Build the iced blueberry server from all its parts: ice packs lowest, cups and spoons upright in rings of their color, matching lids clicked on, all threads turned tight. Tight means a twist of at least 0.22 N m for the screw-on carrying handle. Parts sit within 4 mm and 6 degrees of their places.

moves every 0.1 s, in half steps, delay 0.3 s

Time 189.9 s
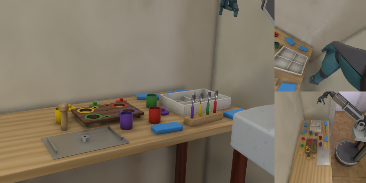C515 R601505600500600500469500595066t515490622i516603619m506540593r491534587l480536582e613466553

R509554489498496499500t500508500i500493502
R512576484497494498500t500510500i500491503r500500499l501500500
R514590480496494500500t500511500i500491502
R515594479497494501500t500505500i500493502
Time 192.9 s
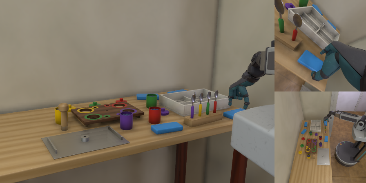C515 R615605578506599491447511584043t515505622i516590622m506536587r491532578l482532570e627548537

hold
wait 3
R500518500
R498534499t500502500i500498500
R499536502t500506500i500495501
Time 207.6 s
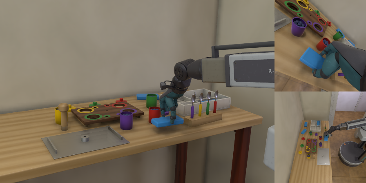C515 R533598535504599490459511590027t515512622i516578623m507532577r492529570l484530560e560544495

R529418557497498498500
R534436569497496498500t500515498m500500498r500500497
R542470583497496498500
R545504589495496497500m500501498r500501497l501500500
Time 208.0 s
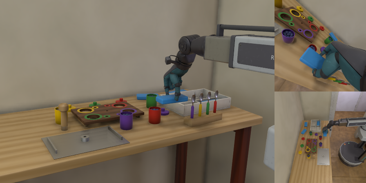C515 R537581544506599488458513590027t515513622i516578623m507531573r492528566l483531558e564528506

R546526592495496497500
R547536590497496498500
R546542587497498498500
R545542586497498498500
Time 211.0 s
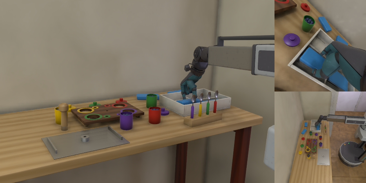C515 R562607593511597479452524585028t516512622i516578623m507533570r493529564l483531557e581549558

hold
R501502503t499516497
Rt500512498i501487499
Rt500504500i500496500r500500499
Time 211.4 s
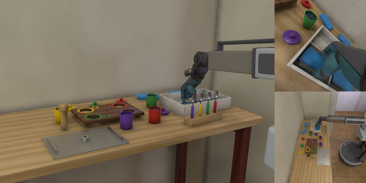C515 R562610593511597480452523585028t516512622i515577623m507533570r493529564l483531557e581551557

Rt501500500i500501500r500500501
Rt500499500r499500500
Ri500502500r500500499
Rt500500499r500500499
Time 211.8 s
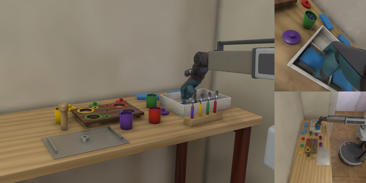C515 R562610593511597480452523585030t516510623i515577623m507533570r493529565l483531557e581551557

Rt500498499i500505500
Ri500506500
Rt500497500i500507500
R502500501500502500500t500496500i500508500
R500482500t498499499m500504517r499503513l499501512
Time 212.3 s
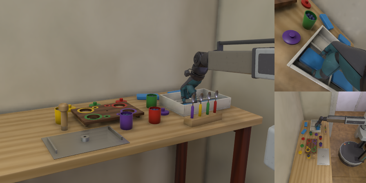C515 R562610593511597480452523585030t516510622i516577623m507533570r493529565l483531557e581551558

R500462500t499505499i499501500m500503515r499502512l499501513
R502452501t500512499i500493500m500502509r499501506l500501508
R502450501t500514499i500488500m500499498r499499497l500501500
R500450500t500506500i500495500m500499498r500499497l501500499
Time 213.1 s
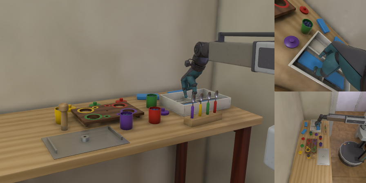C515 R562597593511597480453523585018t515520621i516573623m507534581r492530574l483531566e581538557

Rl500500502
Rl500500502
Ri500501500 B506503500
Rl500500501 B518508500
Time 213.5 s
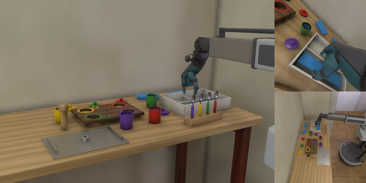C515 R562594593511597480453523585042t515506622i515589622m507536586r492531577l482532569e581537557

R497504505 B531513500
B541517500
B548521500
B554523500
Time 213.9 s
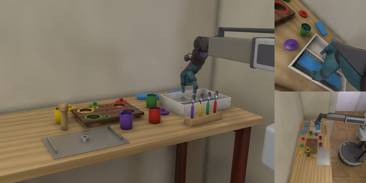C515 R559594596511597480453523585043t515505622i515590622m507536586r492531578l482532570e576537563

B556524500
B555523500
B551521500
B544519500
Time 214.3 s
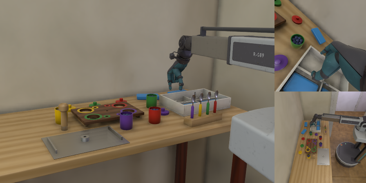C515 R543594615511597480453523585043t515505622i515590622m507536587r492531578l482532570e559537582

B534515500
B523510500
B511504500
hold
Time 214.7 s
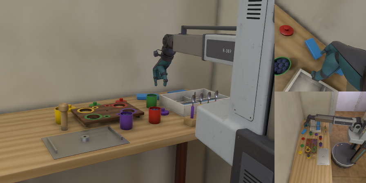C515 R527595632511597479453524585043t515505622i515590622m507536587r492531578l482532570e545537598

hold
hold
hold
hold
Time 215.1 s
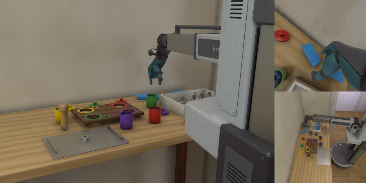C515 R525594635511597480453523585043t515505622i515590622m507536587r492531578l482532570e544537600

hold
R527498518505498503500
R552498538510496506500
R568506549512494507500
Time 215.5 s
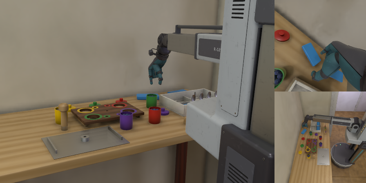C515 R525594636511597480453523585043t515505622i515590622m507536587r492531578l482532570e543537600

R571516553514494508500
R573522554514494508500
R574526552514494508500
R572530551516494509500
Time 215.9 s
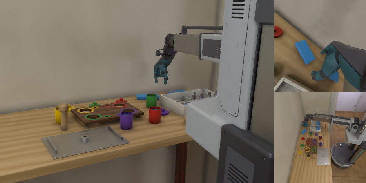C515 R536595644507599487449515585043t515505622i515590622m507536587r492531578l482532570e557540605

R567532548514494508500
R556534542510496506500
R544530532509496505500
R523518516505498503500
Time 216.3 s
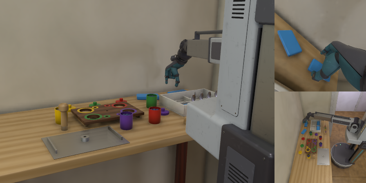C515 R551601656501600498444502583043t515505622i515590622m507536587r492531578l482532570e574548612

hold
hold
hold
hold
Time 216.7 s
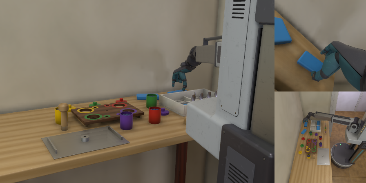C515 R558606662498600503443497582043t515505622i515590622m507536587r492531578l482532570e580553615

hold
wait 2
R502514501500502500500
R502526501t499501500i500498500
R500528500t499504500i500495501
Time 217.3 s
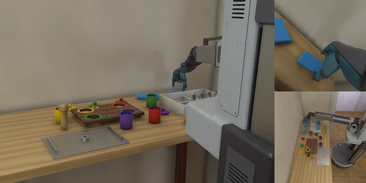C515 R558606662498600503443497582043t515505622i515590622m507536587r492531578l482532570e580553615

R500524500i500496501
R500514500i500497500
Rt500502500i500495500
hold
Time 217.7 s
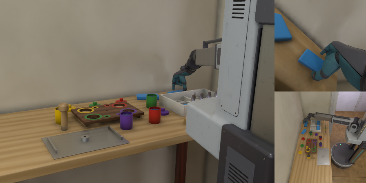C515 R558612662498600503443497582039t515507622i515587623m507536587r492531578l482532570e580558615

Rt500502500i500493500
Rt500502500i500492500
Rt500499500i500493500
Rt501500500i500498500
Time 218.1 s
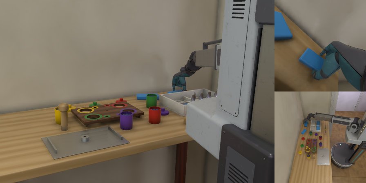C515 R558612662498600503443497582035t515509622i515581623m507536587r492531578l482532570e580558615

Rt501507500i501494500m500499499r500500499
Rt501514499i501488500m500498496r500499496l501499497
Rt501517498i502484499l502499496
Ri501484498m500498496r500499496
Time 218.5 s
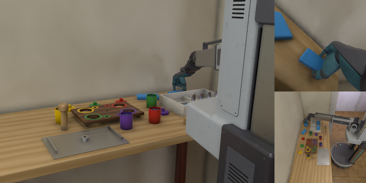C515 R558612662498600503443497582032t515509622i515577623m507536586r492531578l482532570e580558615

Rt500516498i501482498m500498496r500499496l502500496
Rm500498496r500499496l501499496
Ri502482498m500499496r500499496
R505486496t501516497m500499496r500499496l501499496
R509462489500502500500m500499496r500499496
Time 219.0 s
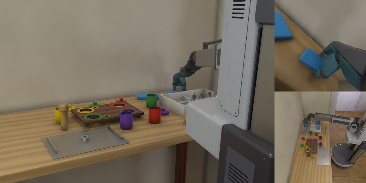C515 R558612662498600503443497582028t515512622i515577623m507533580r492530573l483531564e580558615

R521442473m500499496r500499496l501500497
R535436451500504500500m500499496r500499496
R547442435500506500500
R554454427500506500500m500500497r500500496l500501499
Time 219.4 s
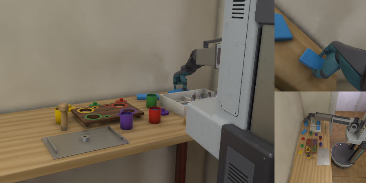C515 R560607660498600503444497583028t515512622i515577623m507532576r492529569l484530560e582552611

R556468424500506500500
R558484420498506499500
R554500427498506499500m500501498r499500497l500501499
R540514444
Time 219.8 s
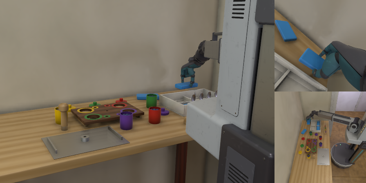C515 R570595645498600504448496585027t515512622i515577623m507531572r492528566l484530558e591543595

R525518466
R510510487
R503502499
hold
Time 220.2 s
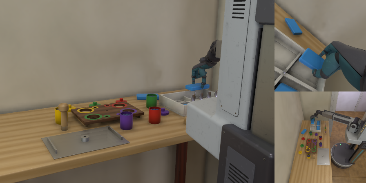C515 R581596631498600504450496587028t515512622i515577623m507532570r492528564l483531556e598544582

R502498501500502500500
hold
hold
hold
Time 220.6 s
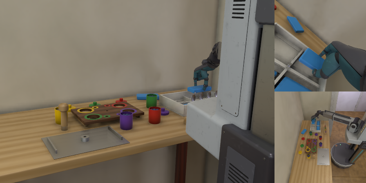C515 R581597630498600503451496587028t515512622i515577623m507532570r492528564l483531556e598544582

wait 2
R500518500500498500500
R500536500
R500544500500498500500
R500546500
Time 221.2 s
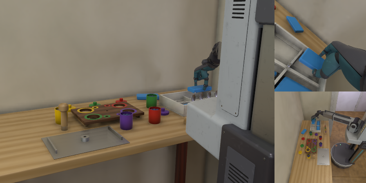C515 R581598630498600503451496587028t515512622i515577623m507532570r492528564l483531556e598546582

R502542501
R501534503
R499518502
hold
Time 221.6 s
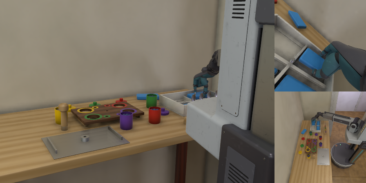C515 R582609630498600503450496586028t515512622i515577623m507532570r492528564l483531556e598554582

hold
Rt500511498i501486498
R500502500500502500500t500504500i500495500r500500499
Rt500499500i500501500r500500499
Rr499500500
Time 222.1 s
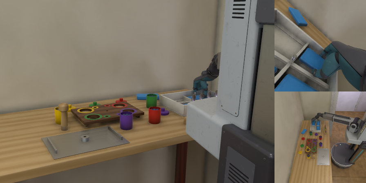C515 R582610630498600503450496586028t515512622i515578623m507532570r492528564l483531556e598556582

Rt500499500r499500500
Rt500498500i501500500r499500500
Ri500501500r501500500
Rt501498500
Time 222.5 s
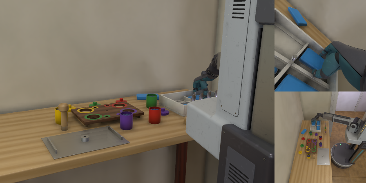C515 R582610630499600503451496587030t515511622i515580623m507532570r491528564l483531556e598556582

R500498500t501498500r500500499
R500476500
R497452501t501498500
R489446503500502500500
R474454505500506500500t500499500i500501500m500500502r500500501l500500501
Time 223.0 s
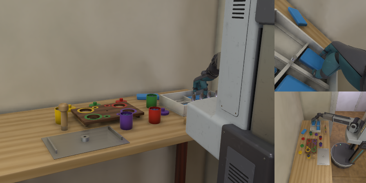C515 R581608630499600503451496587032t515509622i515580623m507532570r492528564l483531556e598554582

R442470512499510502500t499496500i500507500m500501505r500500503l500500502
R411486517499516502500t499495500i500509499m500502509r500499505l500500507
R398496519500520500500t500496500m500502509r500502508l500500510
R395500517500520500500m499503509r500501506l500500506
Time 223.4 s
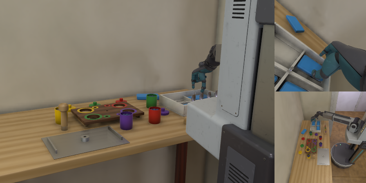C515 R575598631498600503455496589034t515508622i515582623m507533572r492528565l483531557e592546582

R397502518500518500500i500502500m499502507r500501504l500501507
R396504520500518500500m499502506r500501503l500501506
R396510520502520501500t500501500m500501504
R399518518502520501500r499501502l500501502
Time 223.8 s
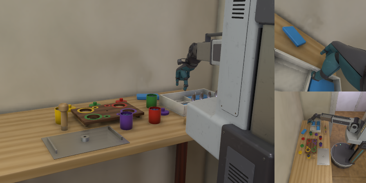C515 R552598635499600503468497595043t515504622i515589622m506535583r492529573l482531565e569545584

R399522518500520500500r499501502l500501502
R402524517500518500500
R416526516501516503500
R437526512501512503500
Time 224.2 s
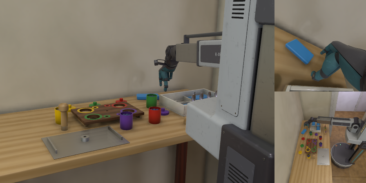C515 R526602639500600503485497599043t515505622i515590622m506536586r491531577l482532570e546548587

R466516506500506500500
R490504501
hold
hold
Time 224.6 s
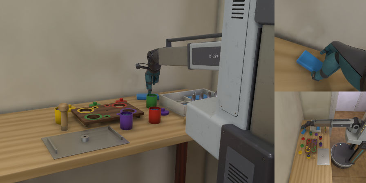C515 R515606641500600503492497600043t515505622i515590622m506536586r491531578l482532570e531553590

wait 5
R502500504
hold
hold
hold
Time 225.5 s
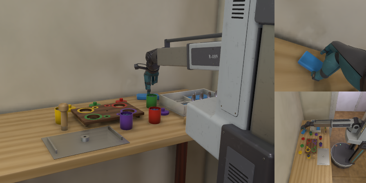C515 R515606641500600503492497600043t515505622i515590622m506536586r491531578l482532570e531553590

R503514502
R505526503500502500500i500498500
R505528503t500504500i500495501
R503524502
R502514501
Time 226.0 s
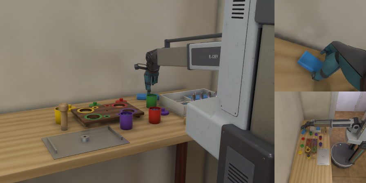C515 R516609642500600503492497600043t515505622i515590622m506536586r491531578l482532570e531555590

Ri500496500
Rt500497499i500495500
Ri500495500
Rt500497500i500493500
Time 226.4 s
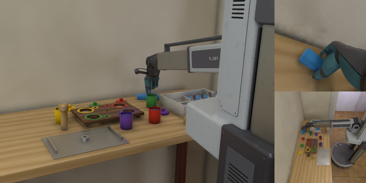C515 R516613642500600504493496600038t515508622i515585623m506536586r491531578l482532570e531558590

Ri500493500
hold
Rt500501500i500499500
Rt500507500i500495500m500499499r500500499l501500499
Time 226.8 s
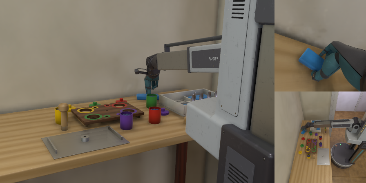C515 R516613642500600504493496600037t515505622i515578623m506536586r491531578l482532570e531558590

Rt500512499i500490499m500498496r500499496l501499497
Rt500517499i501484498l502499496
Rm500498496r500499496
R503496499t500516498i502480497m500498496r500499496l502500496
